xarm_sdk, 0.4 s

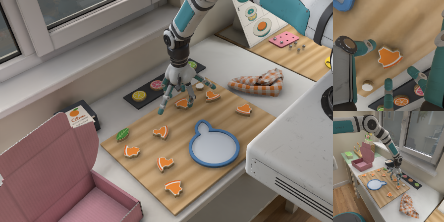R 682 -122 55, 0 0 -100, 98 -22 0, 79, tips 0 -48 147, 113 -37 129, 28 38 147, -28 38 147, -113 -37 129. Base. Camera -91 586 926, 58 -47 -66, -69 -72 -10
arm.set_servo_cartesian([682.3, -121.5, 54.9, 180.0, -0.3, 77.4])
arm.set_gripper_position(425)
arm.move_thumb(0.0, -47.7, 146.9)
arm.move_index(112.6, -36.8, 129.2)
arm.move_middle(27.9, 38.5, 146.8)
arm.move_ring(-27.9, 38.4, 146.8)
arm.move_little(-112.6, -36.8, 129.2)
base.move(0.0, 0.0, 0.0)

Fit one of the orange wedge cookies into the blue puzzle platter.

arm.set_servo_cartesian([683.2, -121.9, 39.4, 179.9, -0.2, 77.3])
arm.set_gripper_position(361)
arm.move_thumb(0.0, -40.1, 146.9)
arm.move_index(113.2, -37.1, 129.3)
arm.move_middle(23.9, 32.4, 146.8)
arm.move_ring(-23.8, 32.3, 146.8)
arm.move_little(-113.2, -37.1, 129.3)
base.move(0.0, -0.2, 0.0)
